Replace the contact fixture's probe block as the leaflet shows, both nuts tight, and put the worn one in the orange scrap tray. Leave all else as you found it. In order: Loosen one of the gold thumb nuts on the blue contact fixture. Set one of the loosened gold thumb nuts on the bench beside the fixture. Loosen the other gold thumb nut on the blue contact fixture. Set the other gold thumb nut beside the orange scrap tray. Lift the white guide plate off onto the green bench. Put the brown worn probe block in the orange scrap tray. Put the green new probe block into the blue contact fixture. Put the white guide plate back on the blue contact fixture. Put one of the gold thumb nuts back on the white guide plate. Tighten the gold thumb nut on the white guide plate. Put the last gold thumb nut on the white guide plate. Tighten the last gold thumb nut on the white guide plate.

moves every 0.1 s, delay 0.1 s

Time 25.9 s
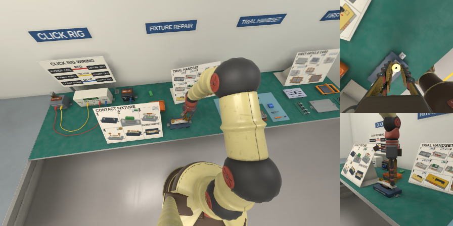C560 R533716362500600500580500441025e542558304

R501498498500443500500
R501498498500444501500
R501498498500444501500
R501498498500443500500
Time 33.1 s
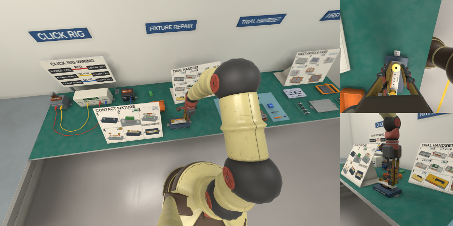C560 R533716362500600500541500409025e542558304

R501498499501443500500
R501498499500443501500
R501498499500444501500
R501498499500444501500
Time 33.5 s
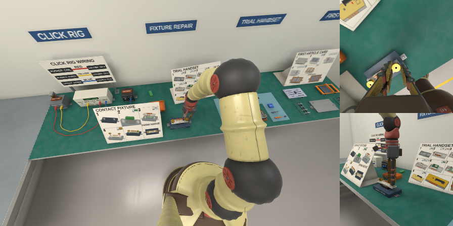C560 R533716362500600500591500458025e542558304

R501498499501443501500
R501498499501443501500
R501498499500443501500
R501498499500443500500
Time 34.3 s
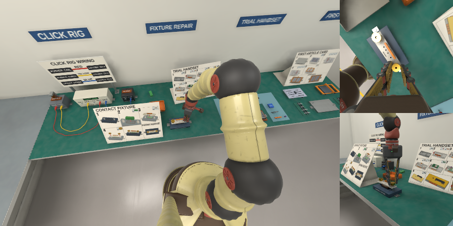C560 R533716362500600500526500597025e542558304

R501498499500443500500
R501498499500443501500
R501498499500443501500
R501498499500443500500
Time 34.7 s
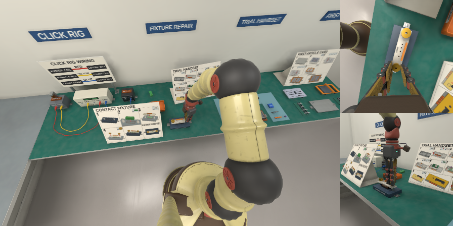C560 R533715362499600500446500584025e542559304

R501498499501443500500
R501498499501446500511
R501498499501461500500
R501498499501477500500
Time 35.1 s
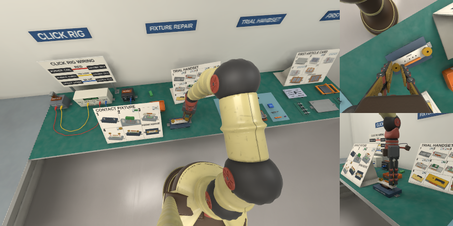C560 R533715362500600500404500529025e542559304

R501498499500490500500
hold
hold
hold
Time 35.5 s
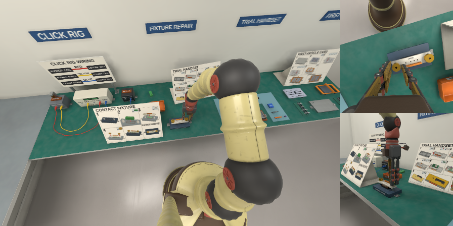C560 R533715362500600500400500508033e542559304

hold
hold
R501499499500522500500
R501499499500544500500
R501499499500554500500
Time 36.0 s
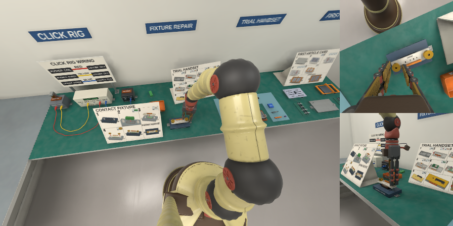C560 R533715362500600500402500519036e542559304

R501499499500555500500
R501499499500555500500
R501499499500555500500
R501498499500555499500
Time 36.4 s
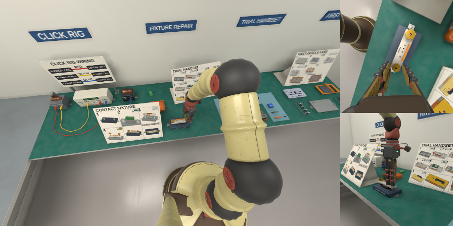C560 R533716362499600500453500589036e542559304

R501498499500555499500
R501498499500555500500
R501499499500555500500
R502498499500555500500
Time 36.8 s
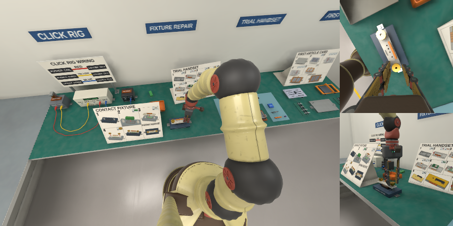C560 R533716362499600500531500595036e542559304

R501498498500554500500
R501498498500554500500
R501499498500555500500
R501499499500555500500
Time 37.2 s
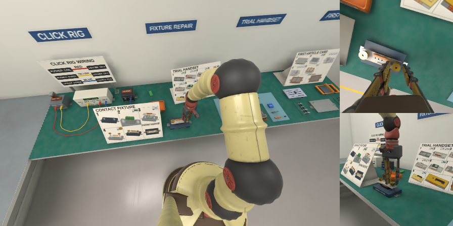C560 R533716362500600500590500544036e542558304

R501498499499555500500
R500498499499555500500
R500498499500555500500
R500499498500554500500
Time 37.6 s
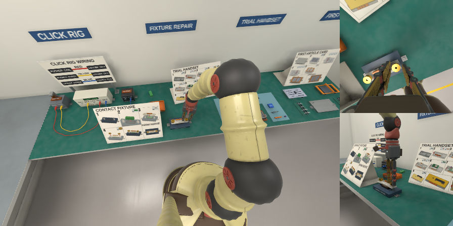C560 R533716362500600500594500466036e542559304

R501498498500554500500
R501498498500555500500
R500498499500555500482
R500498499500555500500
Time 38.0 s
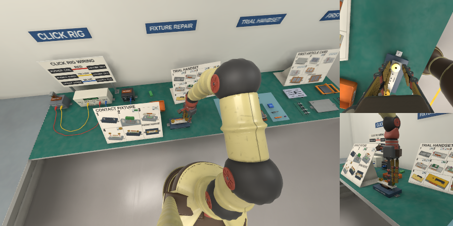C560 R533716362499600500542501409036e542558304

R500498499500551500500
R501498499500533500500
Re497498513
Re497498513
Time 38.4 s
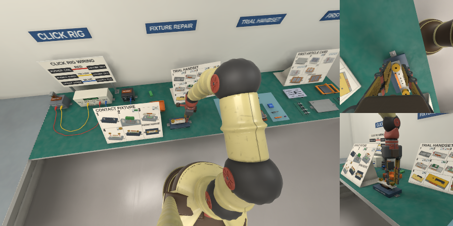C560 R533716362499600500486500401033e542558304

hold
hold
R500499499500500500492
hold
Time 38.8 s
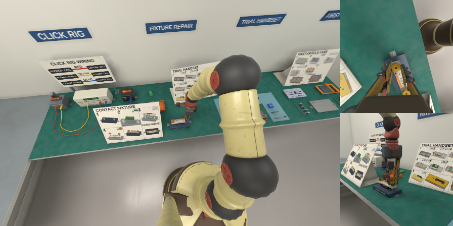C560 R533716362500600500484500401025e542557305

hold
R501499499500477500500
R501499499500454500500
R501499499500443500500
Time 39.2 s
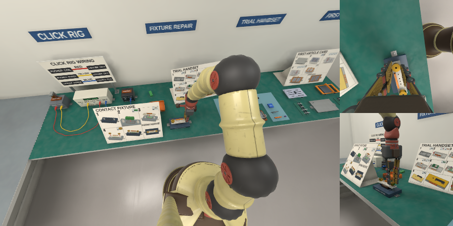C560 R533716362500600500506500400025e541557306

R501499499500443501500
R501499499500443501500
R501498499500443500500
R501498498501443500500
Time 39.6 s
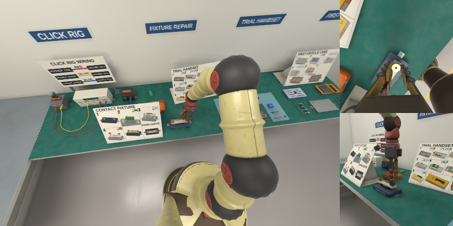C560 R533716362500600500571500429025e542557305

R501498498501443501500
R501498499500443501500
R501498499500443500500
R501498499500443500500
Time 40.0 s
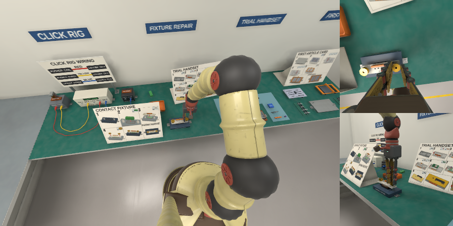C560 R533715362500600500599500514025e542557305

R501498499500443500500
R501498499500443500500
R501498499500443500500
R501497499500443500500
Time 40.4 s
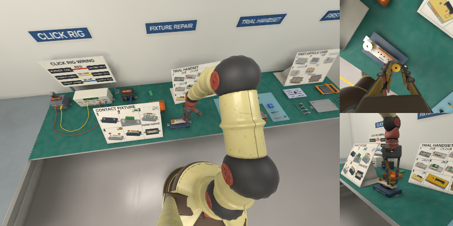C560 R533715362500600500556500583025e542557305

R501497499500443500500
R501497499500443500500
R501497499500443500500
R501497499500442500500
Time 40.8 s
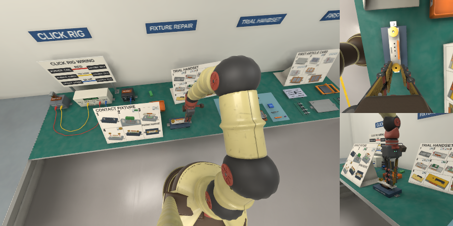C560 R533715362500600500478500597025e542557305

R501497499500442500500
R501497499500443500500
R501497499500447501500
R501497499500466501500
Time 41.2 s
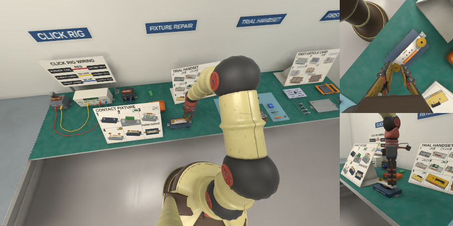C560 R533715362500600500413500549025e542557305

R501497499500487500500
hold
hold
R501493499501501500500
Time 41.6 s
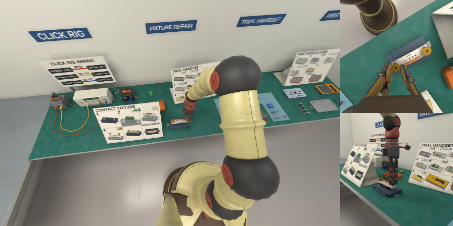C560 R533715362500600500405500531025e542557305

R502488500501504500500
R509487503500515500500
R519490507499526500500
R530495513500533500500
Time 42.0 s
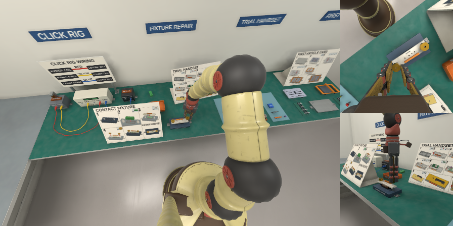C560 R534712363500600501408500539025e543555303

R537498516500536500500
R536502515500537500500
R530507512500537499500
R521514509500537499500
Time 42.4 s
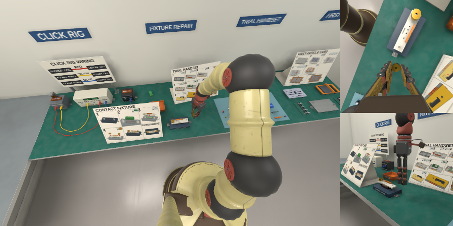C560 R549712370499600500444500583025e549557306

R515521506500537499500
R509525503501534499500
R504526500501529499500
R501521498500520500500
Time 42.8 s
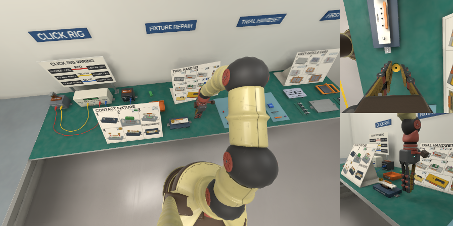C560 R554722372500600500492500600025e553564312

R501514498500511500500
R501507499501505500500
R501503499
hold
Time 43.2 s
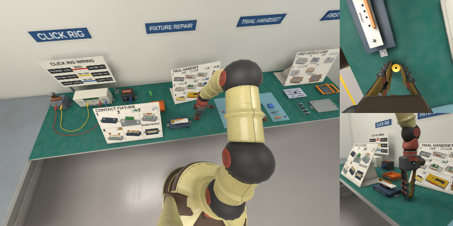C560 R554728372500600500508500600025e553568316

hold
hold
R500499499500500500516
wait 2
R501499499
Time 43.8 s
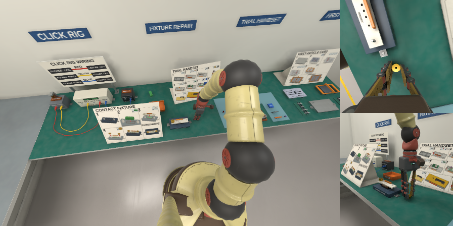C560 R554728372500600500508500600027e553569316

hold
hold
hold
hold
R500493499500501500500
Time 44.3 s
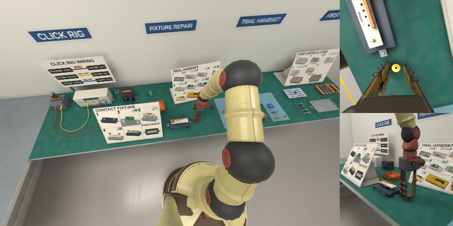C560 R554728372500600500508500600041e553569316

R500483499500503500500
R500472499500508500500
R499463498500513500500
R494464496500517500500
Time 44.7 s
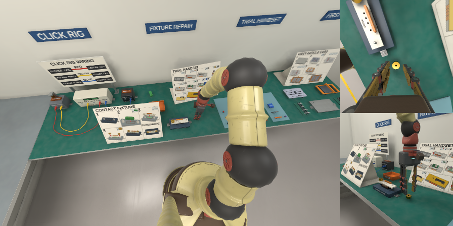C560 R554722372500600501513500599041e553565313

R487470495500518500500
R479480493499518500500
R472488492499518500500
R466495490499518500500
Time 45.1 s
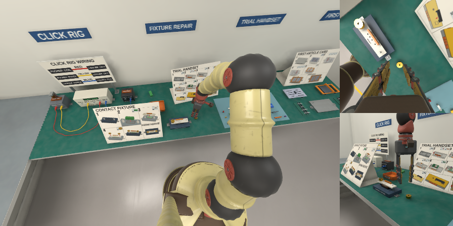C560 R547710370500600500541500591041e550557306

R463497488500518501500
R462498487500518501500
R462498487500519501500
R461499487500519500503
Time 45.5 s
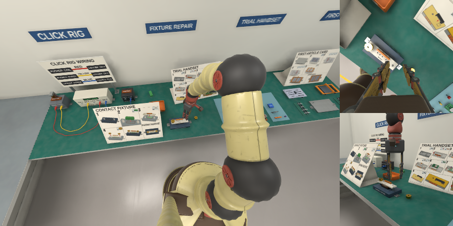C560 R532709366500600500563500578041e542555303

R461499487500518500500
R461499487500518501500
R461501488500518501500
R468505489500516501503
